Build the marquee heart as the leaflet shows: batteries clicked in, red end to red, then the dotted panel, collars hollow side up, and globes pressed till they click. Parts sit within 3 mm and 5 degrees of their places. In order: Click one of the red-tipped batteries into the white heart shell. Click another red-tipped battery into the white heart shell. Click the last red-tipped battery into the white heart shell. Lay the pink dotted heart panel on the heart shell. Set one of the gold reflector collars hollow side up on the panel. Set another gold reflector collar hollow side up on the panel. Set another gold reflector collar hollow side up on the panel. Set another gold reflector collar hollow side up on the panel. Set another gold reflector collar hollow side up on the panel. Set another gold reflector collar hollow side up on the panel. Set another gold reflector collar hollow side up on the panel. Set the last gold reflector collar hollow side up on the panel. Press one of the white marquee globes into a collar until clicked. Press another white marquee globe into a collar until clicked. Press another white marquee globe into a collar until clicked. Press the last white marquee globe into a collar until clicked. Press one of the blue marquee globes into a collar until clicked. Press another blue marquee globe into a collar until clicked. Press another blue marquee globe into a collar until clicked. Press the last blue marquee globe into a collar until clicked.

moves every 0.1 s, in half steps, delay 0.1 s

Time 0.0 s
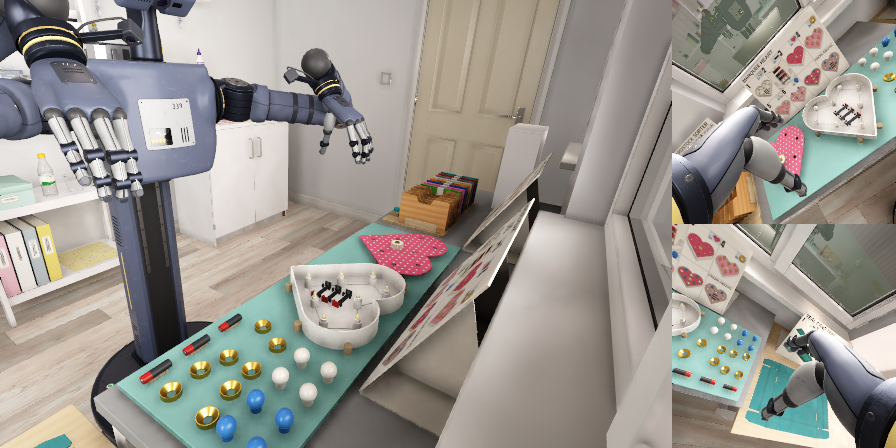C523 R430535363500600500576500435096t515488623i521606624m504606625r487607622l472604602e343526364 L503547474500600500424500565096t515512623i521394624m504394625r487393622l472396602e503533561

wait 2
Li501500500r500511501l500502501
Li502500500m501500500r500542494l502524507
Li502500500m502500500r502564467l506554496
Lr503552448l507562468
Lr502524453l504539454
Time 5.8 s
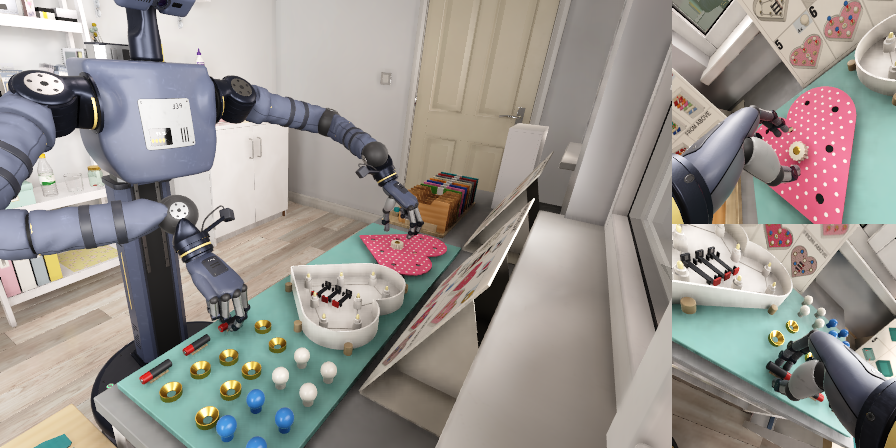C523 R453614399500600501585500447014t515531625i524560626m506561626r490540567l479539560e361563373 L548602491500600500416500554056t515489624i524418625m506417625r490460566l478461560e493543576

Rt500507499
Rt500502500i500498500m500499500
R500500500t501507498i499494498m500495499r500501499l500500499
R500492500t501508497i499493498r500500497l500500498
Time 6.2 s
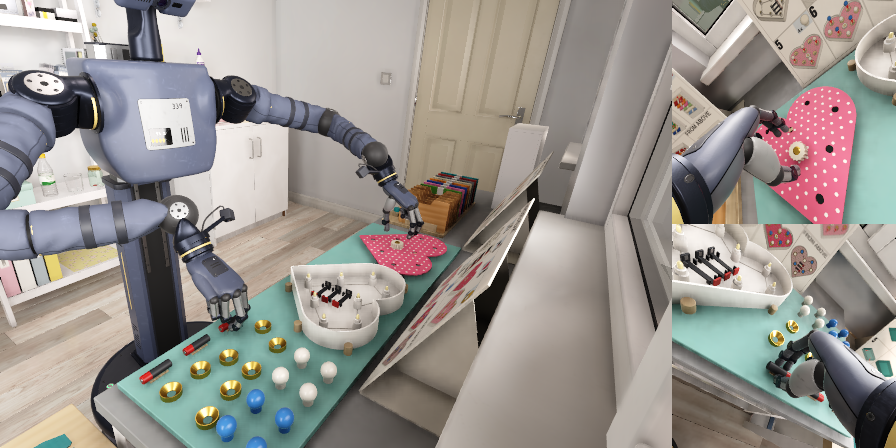C523 R453614399500600501585500447012t515535625i524561626m506562625r490540566l479539560e361563373 L548602491500600500416500554056t515489624i524418625m506417625r490460566l478461560e493543576

R500482500t501510497i499492498m500494498l501500497
R500464502t501511496i499493498m500494498r500500497
R506450506t501512496i499492498r500500497l501501498
R532444522t502514495m500494497r500500497l500500498e546482497
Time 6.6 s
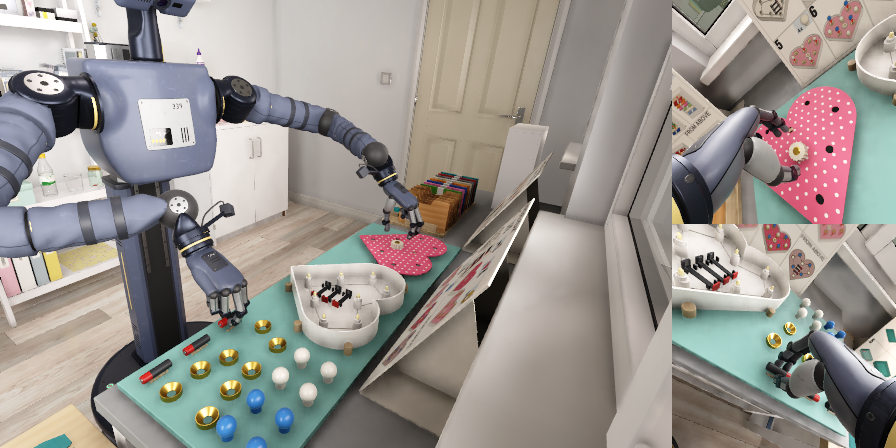C523 R454609399500600501585500447009t515535624i524559626m506560625r490540563l479539557e362561372 L548602490500600500416500554056t515489624i524418625m506417625r490460566l478461560e493543576

R557450542e579488509
R576470555t502516495i498492497m499493497r500501498l500500498e598500524
R584490561e601508537
R584500563t502518494i498490496m499491496r500501498l500501498e599510548
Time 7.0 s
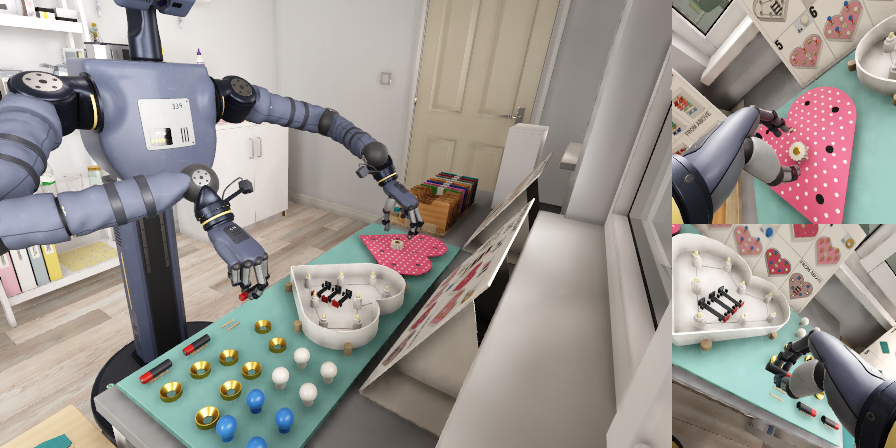C523 R469601411499600501585501447009t515536624i524559626m506560625r490540560l479540554e382560377 L548602491500600500416500554056t515489624i524418625m506417625r490460566l478461560e493543576

R584498563e594506552
R584500563t503520493i498489496r500501498l500501498e590500556
R582500561t503521492m500490496r500501498e584496559
R572504551500502498500
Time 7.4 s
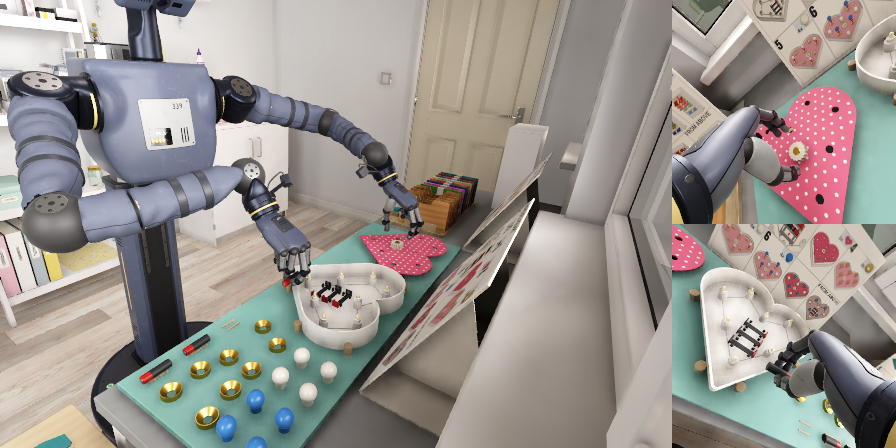C523 R485600423499600501585501447008t515536624i523559626m506559625r490541558l478541552e401560389 L548602490500600500416500554056t515489624i524418625m506417625r490460566l478461560e493543576

R555512540
R534516524m499490495r499501499l500501499
R515518511
R504512504
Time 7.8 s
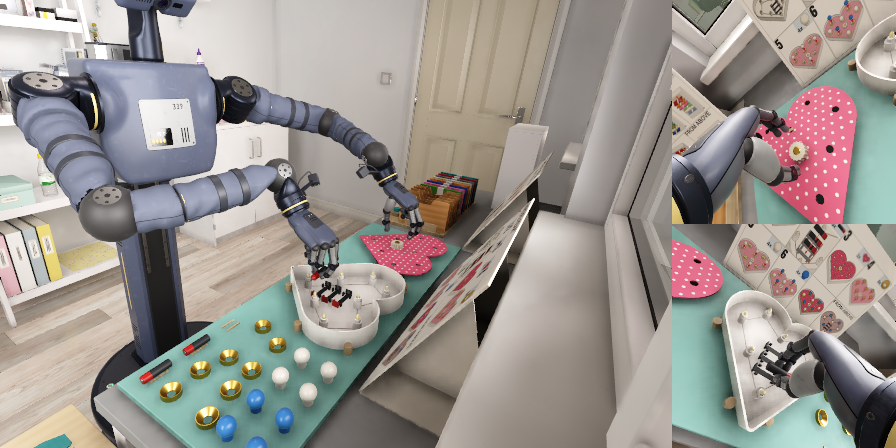C523 R496603430500600501584501446008t515536624i523559626m506559625r490542557l478542551e409562397 L548602491500600500416500554056t515489624i524418625m506417625r490460566l478461560e493543576

hold
R500500500
hold
R500500500
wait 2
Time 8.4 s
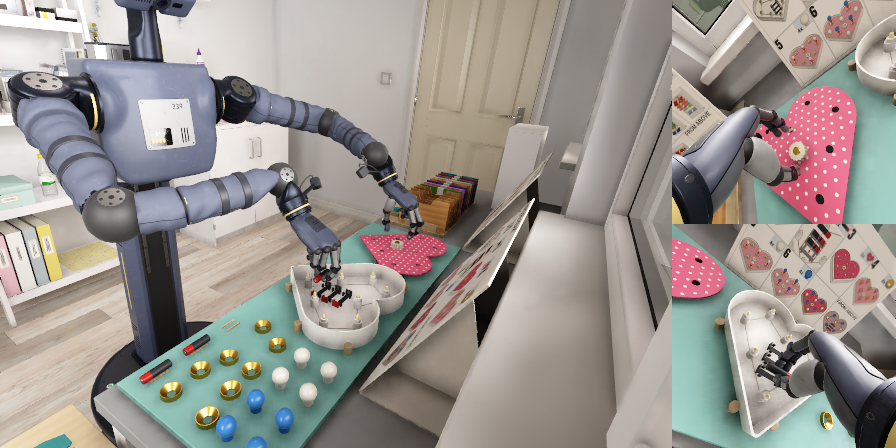C523 R496604431500600501584500446008t515536624i523559626m506559625r489542557l478542551e408562397 L548602491500600500416500554056t515489624i524418625m506417625r490460566l478461560e493543576

R500518500
R500536500500502500500
R500536500
R500526500
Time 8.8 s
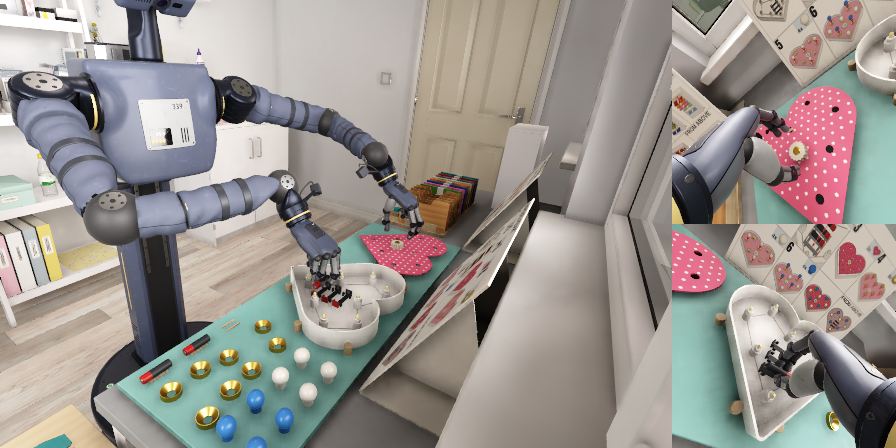C523 R496611431500600501584500445008t515536624i523559626m506559625r489542557l478542551e408565398 L548602491500600500416500554056t515489624i524418625m506417625r490460566l478461560e493543576

R500524500
R500526500e498504502
R498532500
R498534500
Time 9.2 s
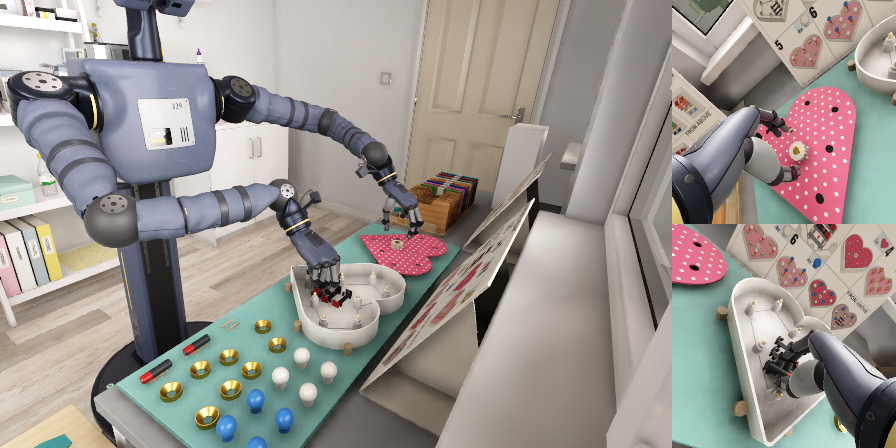C523 R497613431501600500584499445008t514535624i523558625m506559624r489542557l478542551e407565399 L547602491500600500416500554056t515489624i524418625m506417625r490460566l478461560e493543576

R498534500
R498530498
R498516498
R498502498
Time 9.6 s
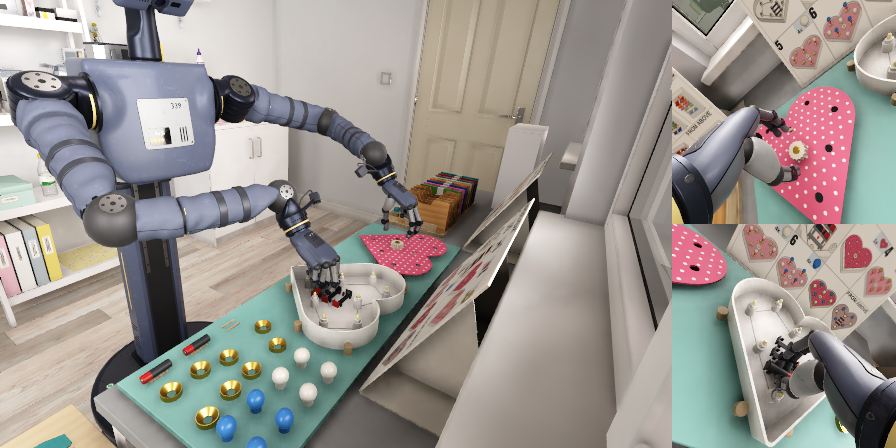C523 R497613431501600501584500445008t514535624i523559625m506559624r489542557l478542551e407566399 L548602491500600500416500554056t515489624i524418625m506417625r490460566l478461560e493543576

R498500500
hold
R498502500
hold
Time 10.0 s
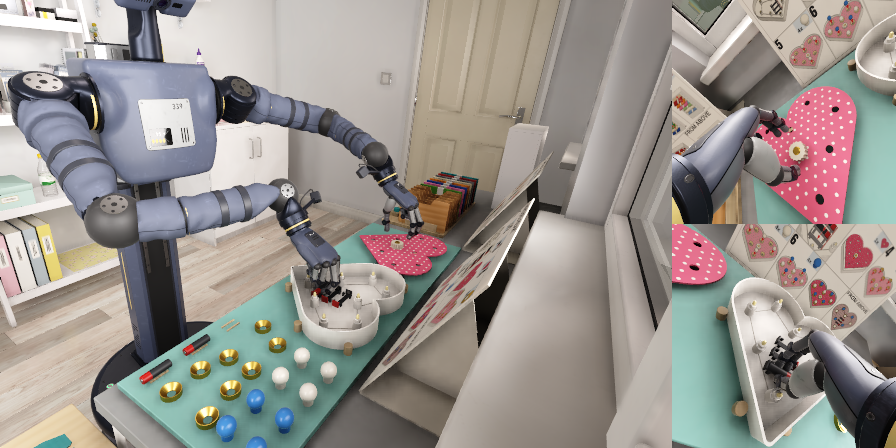C523 R496613431500600501584500445008t514536624i523559625m506559624r489542557l478542551e407565399 L548602491500600500416500554056t515489624i524418625m506417625r490460566l478461560e493543576

Rt502516494i499492497m500493497r500501499
R500500500t501506498i500497499m500497499r500500499
R500498500t500499500i500501500m500501500r500499500
Rt500498500i500502500m500502500r500500501
R498498500t500497500i499503500m500503500
Rm500503500
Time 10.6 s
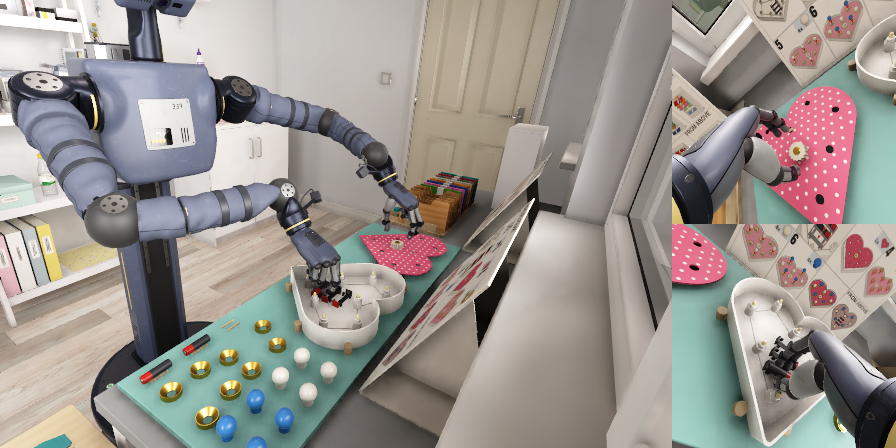C523 R496613431500600501584500445013t514533624i523561626m506562625r490542557l478542551e407565399 L548602491500600500416500554056t515489624i524418625m506417625r490460566l478461560e493543576

R500496500i500502500
R500488500t500498500m500499500l500500501
R500476500t500498500
R496460496m500499500r500500502l501498502
